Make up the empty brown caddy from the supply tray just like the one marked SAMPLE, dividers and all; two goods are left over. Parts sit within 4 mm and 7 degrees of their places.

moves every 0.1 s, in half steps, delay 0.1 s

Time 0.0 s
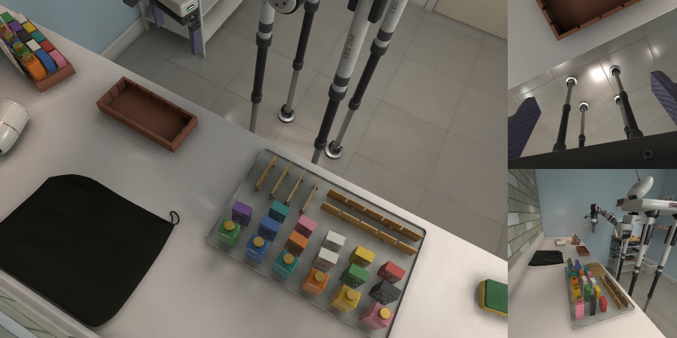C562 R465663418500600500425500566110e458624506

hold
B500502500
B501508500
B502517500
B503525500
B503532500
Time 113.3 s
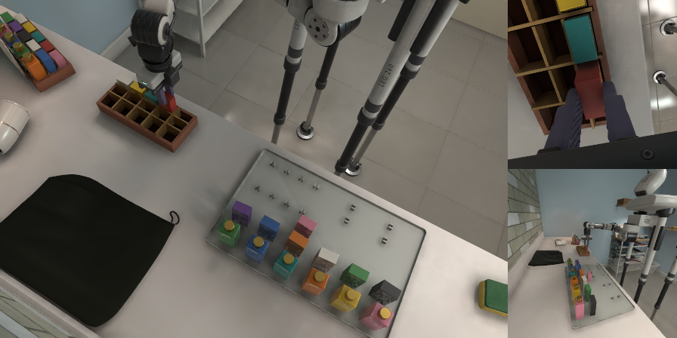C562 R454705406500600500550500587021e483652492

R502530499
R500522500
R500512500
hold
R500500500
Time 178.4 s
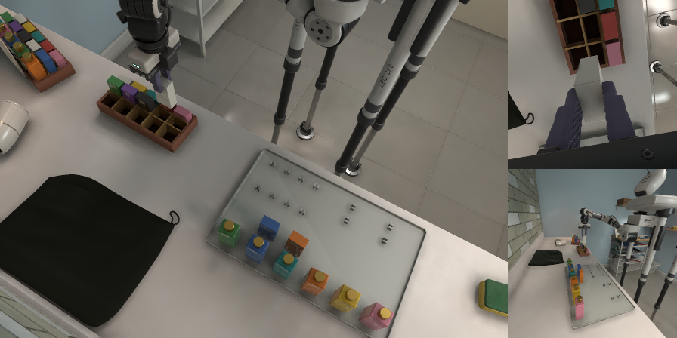C562 R456674395501600501549499587021e479632480

R479560520
R492542506
R500520500
hold
hold
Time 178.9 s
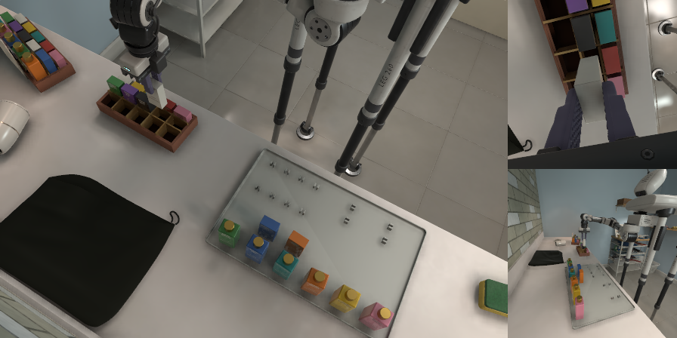C562 R450686400500600501550499587021e480638484

R500500500
hold
R500510500
R500528500
R502544499
R500550500
R500544500
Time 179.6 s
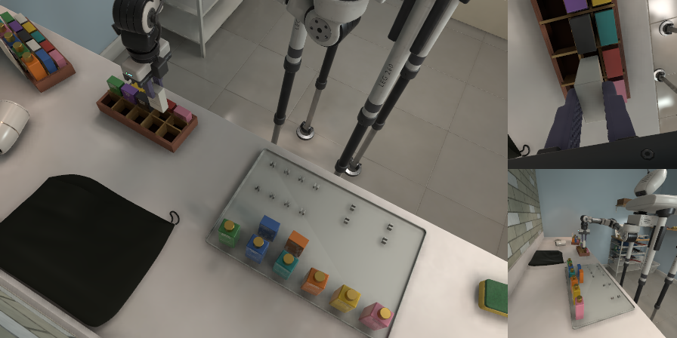C562 R450691400500600501550499587021e479641484

R500534500
R500526500
R500528500
R500534500
R500536500
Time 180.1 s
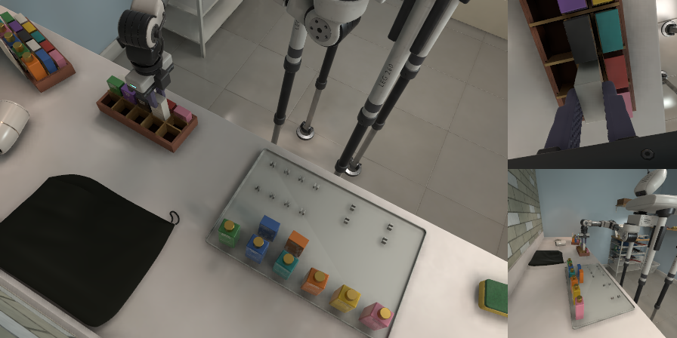C562 R450700400500600501550499587021e479645485

R500532500
R500526500
R500518500
R500508500
hold
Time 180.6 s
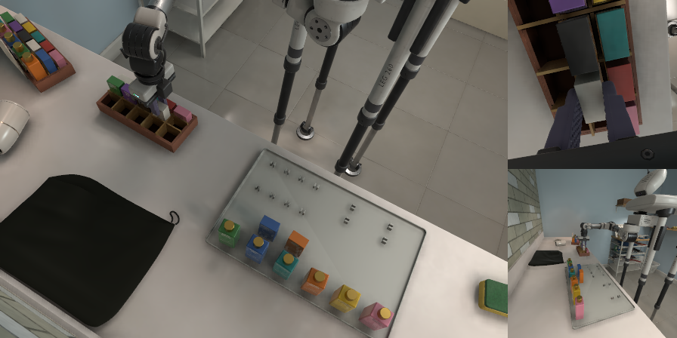C562 R450707400500600501550499587021e478649485

hold
R500500500500500500512
hold
hold
hold
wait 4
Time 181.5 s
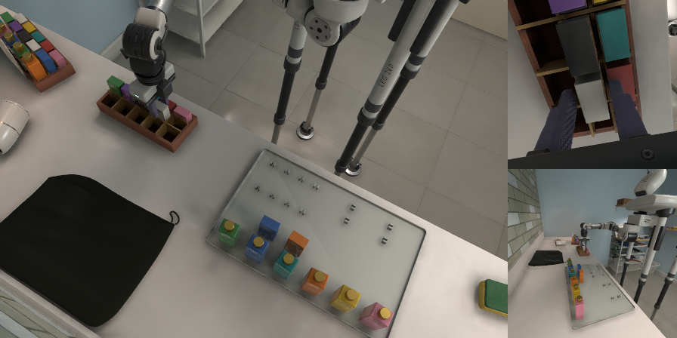C562 R450707400500600501550499587033e478649485

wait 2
R500488500
R500472500
R502446499
R506426495
R523422475
R544434450
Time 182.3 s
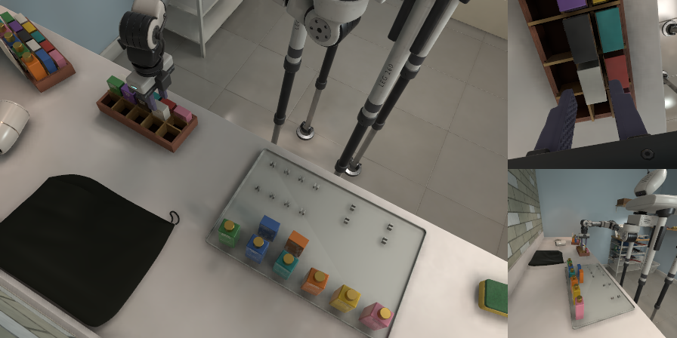C562 R451695399500600501550499587033e479642484

R562460429
R573484419
R577498415499498498500
R577502415
R577500415
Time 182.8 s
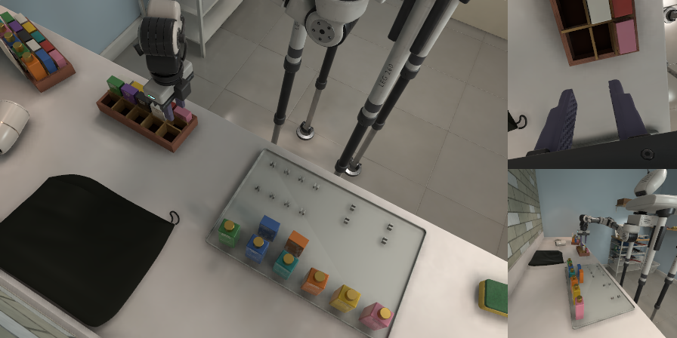C562 R466688383500600501550499587033e474637472

R575500415
R577500415
R578500416
R578500416498498501500
R575500415
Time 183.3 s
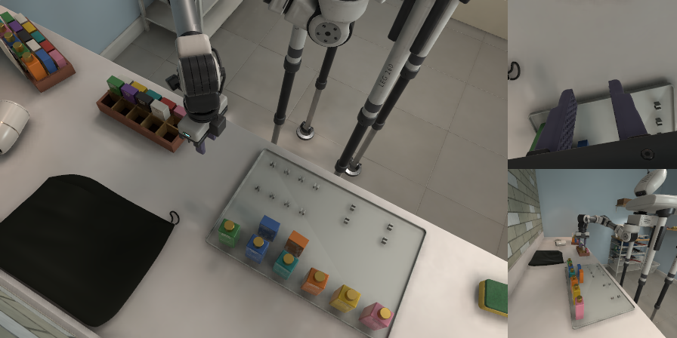C562 R485688362500600501549499587033e469633450

R575500415
R575500415
R578500416
R578500416
R576506417
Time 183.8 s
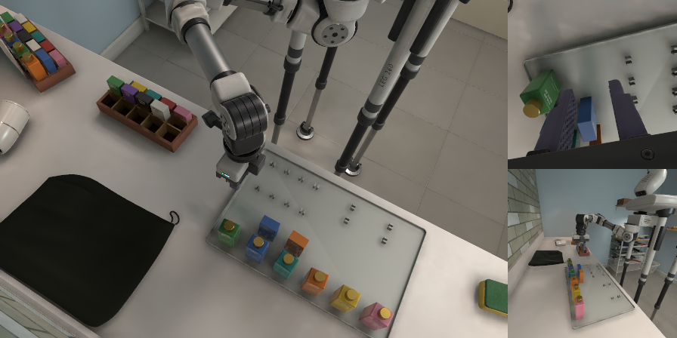C562 R505688341500600501549499587033e470630423

R570518423
R552542444
R532562465497498499500
R514558484
R504540495
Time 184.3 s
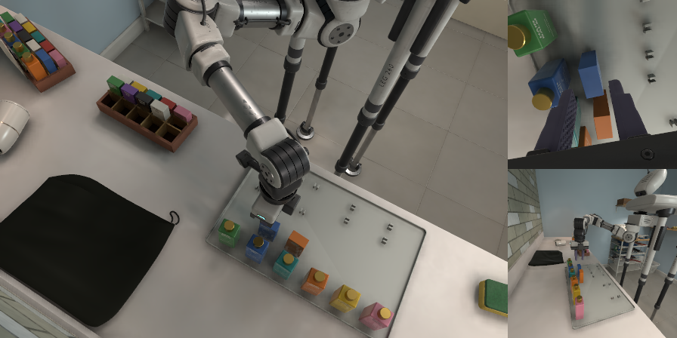C562 R520696324500600501548499588033e475632402

R500520500500500500500
hold
hold
hold
R500508500
R500518500
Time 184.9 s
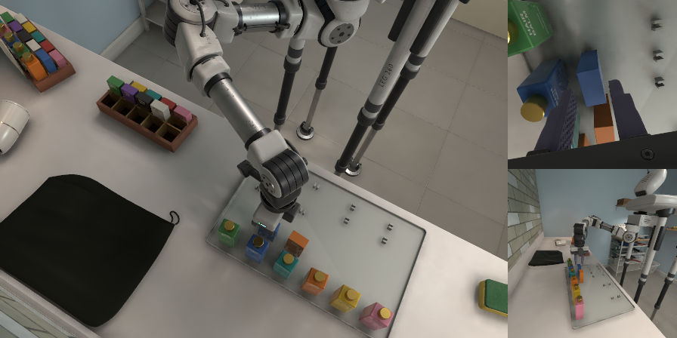C562 R521701324500600501548499588033e475635401

R500528500
R500532500
R500526500
R500516500
hold
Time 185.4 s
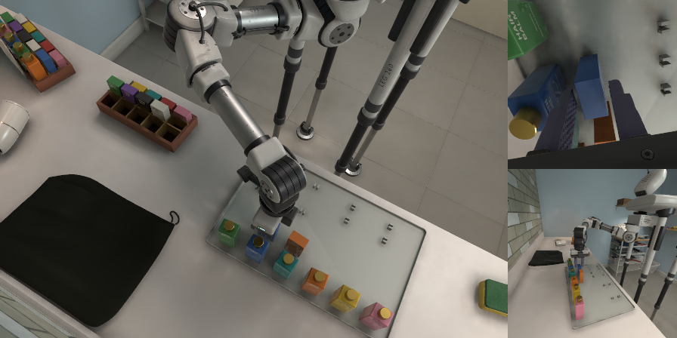C562 R521708324500600501548499588033e474638400

hold
R500500500500500500467
hold
hold
hold
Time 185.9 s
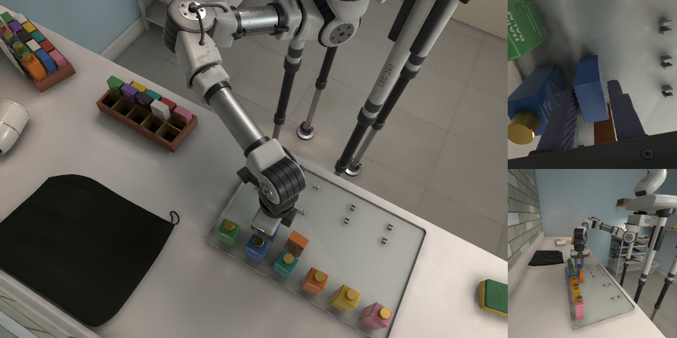C562 R521708324500600501548499588024e474638400

hold
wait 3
R500486500
R498468501
R489440510
R479424525
